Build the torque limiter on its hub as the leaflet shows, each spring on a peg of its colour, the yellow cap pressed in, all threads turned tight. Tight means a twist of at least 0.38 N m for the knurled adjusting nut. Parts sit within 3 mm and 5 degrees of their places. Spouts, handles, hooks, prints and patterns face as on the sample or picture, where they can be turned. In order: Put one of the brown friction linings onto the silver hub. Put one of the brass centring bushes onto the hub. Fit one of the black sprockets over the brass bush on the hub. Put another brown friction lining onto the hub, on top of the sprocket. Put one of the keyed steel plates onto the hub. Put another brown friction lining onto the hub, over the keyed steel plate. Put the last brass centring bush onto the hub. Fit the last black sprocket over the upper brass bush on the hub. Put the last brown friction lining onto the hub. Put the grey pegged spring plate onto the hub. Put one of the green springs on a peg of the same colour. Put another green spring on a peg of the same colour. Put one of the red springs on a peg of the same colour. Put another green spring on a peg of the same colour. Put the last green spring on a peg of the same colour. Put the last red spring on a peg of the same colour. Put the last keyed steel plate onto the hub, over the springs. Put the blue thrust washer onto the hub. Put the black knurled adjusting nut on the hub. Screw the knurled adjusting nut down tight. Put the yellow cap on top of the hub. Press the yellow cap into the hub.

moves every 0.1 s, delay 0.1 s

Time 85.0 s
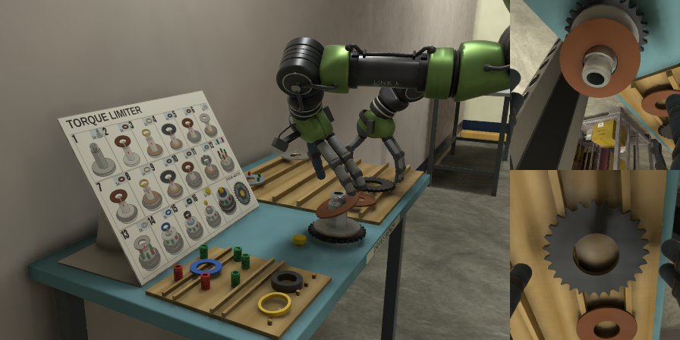C516 R573585535500600500585500447116t500433645i512566647m488566646e670504532 L539569468544590501472513595126t500573646i512429647m488429647e601509426

L500511499499500498500t500489500i500512500m500511500
L500511499499500498500t500490499i500510499m500510499
L500512499t500496500i500505500m500504500
L500512500499500499500t500496500i500504500m500504500
L500512500500500499500
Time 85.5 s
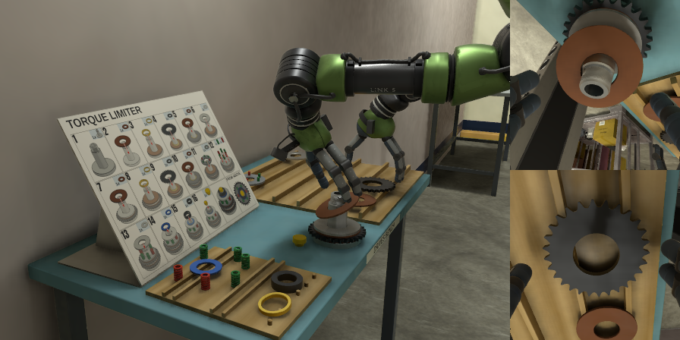C516 R573585535500600500585500447116t500433645i512566647m488566646e670504532 L539574468546589500472515595099t500560646i512444646m488443647e600509426

L500512500t500493501i500506501m500506501
L501513499t500499500i500502500m500501500
L501514499t500493500i500506500m500505500
L501512499t500501499i500498499m500499499
L500510500i500497500
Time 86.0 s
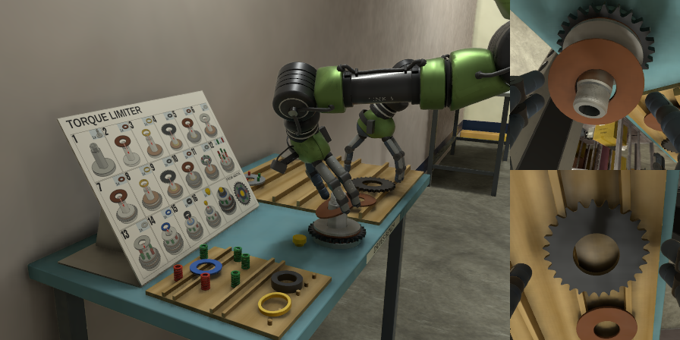C516 R573585535500600500585500447116t500433645i512566647m488566646e670504532 L539579468547588500472515595088t500554646i512449647m488447647e598509427

hold
hold
Lm500499500
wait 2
L501500499t500491500i500508500m500509500
L501501499t500498500i500501500m500502500
Lt500494500i500504500m500505500
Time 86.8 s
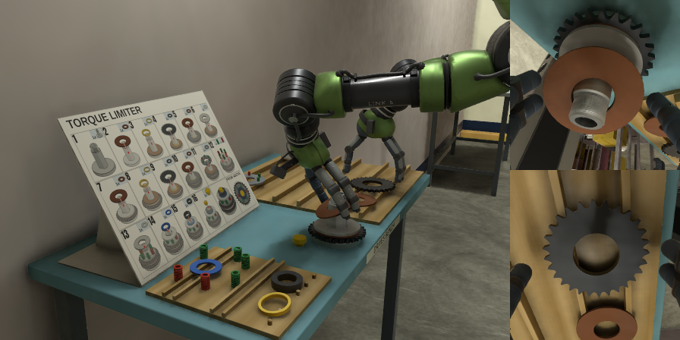C516 R573585535500600500585500447116t500433645i512566647m488566646e670504532 L539581468547588500472515595092t500555645i512446647m488446646e598509427

Lt500495500i500504500m500506500
Lm500505500
Lt500500501i500504500m500501500
L500499500t500497500i500501500m500502500
L500498500500500501500t500493500i500503500m500505500
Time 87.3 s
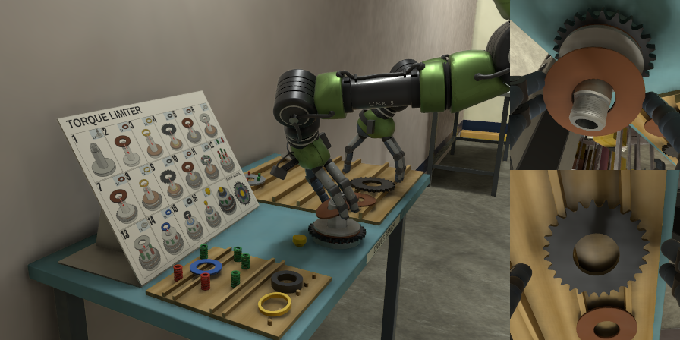C516 R573585535500600500585500447116t500433645i512566647m488566646e670504532 L539581468547588500472515595083t500551646i512451647m488450646e598509427

L501494500500500508500t500488499i500506500m500508500
L503489500499500516500t500488500i500508500m500510500
L505484500499500524500i500509500m500511500
L507481500499500529500
L507480500500500530500
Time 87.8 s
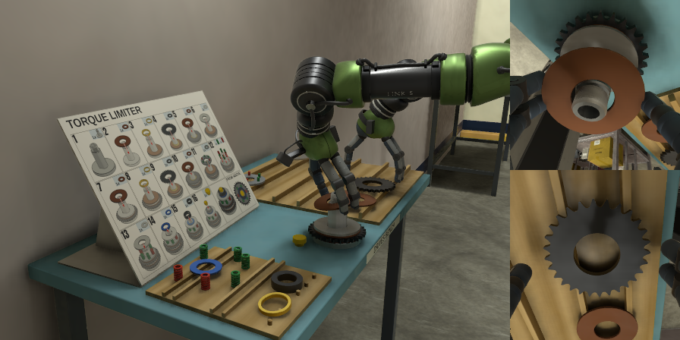C516 R572585535500600500585500447116t500433645i512566647m488566646e670504532 L539578468530595499470510595080t500548645i512451647m488451646e605507423

L506482500500501528500
L503487500500500519500
hold
L499498500500500504500
hold
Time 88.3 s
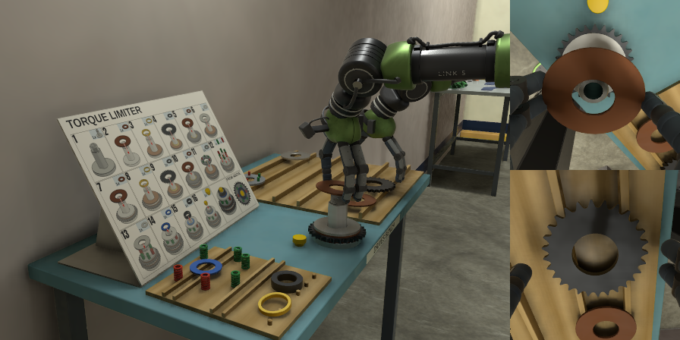C516 R573585535500600500585500447116t500433645i512566647m488566646e670504532 L540572468500600500469500595080t500549645i512451647m488451646e619500410

L500500500
hold
L501501499500500498500
L500505499501500495500
L500508499501500494500
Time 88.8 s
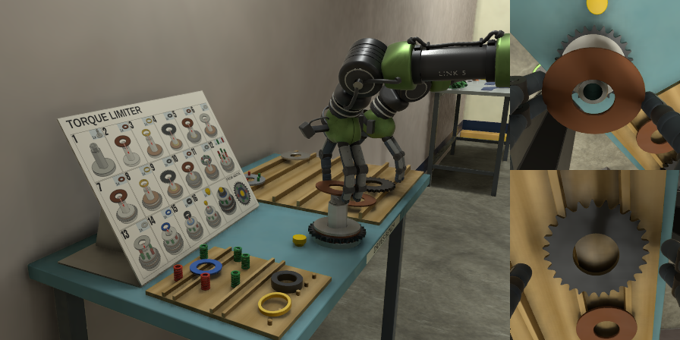C516 R573585535500600500585500447116t500433645i512566647m488566646e670504532 L540573468501600500469500595080t500549645i512451647m488451646e619500410

L500511499501500496500
L500512500
L500512500
L500511500
L500510500
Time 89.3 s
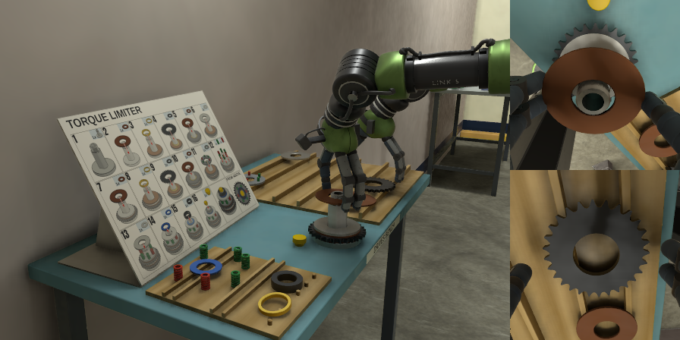C516 R573585535500600500585500447116t500433645i512566647m488566646e670504532 L540577468505600501469501595080t500549645i512451647m488451646e618501414

L501509500
L501509500
L500510500
L500515499
L500519499
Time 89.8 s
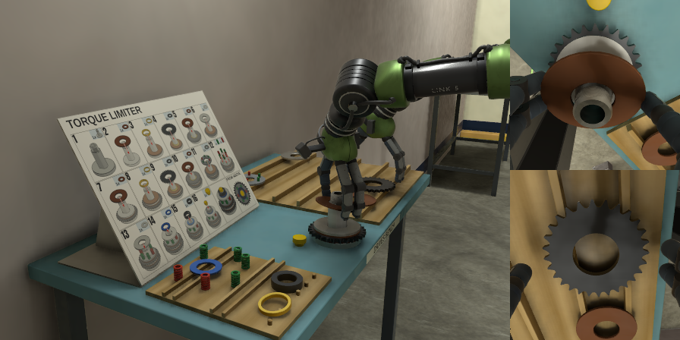C516 R573585535500600500585500447116t500433645i512566647m488566646e670504532 L540582468505600501469501595078t500548645i512455647m488451646e617502414

L501522499i500503500m500511500
L501520499t500501500i500498500m500499500
L501516499t500504500
L500511500
L500500500t500502500
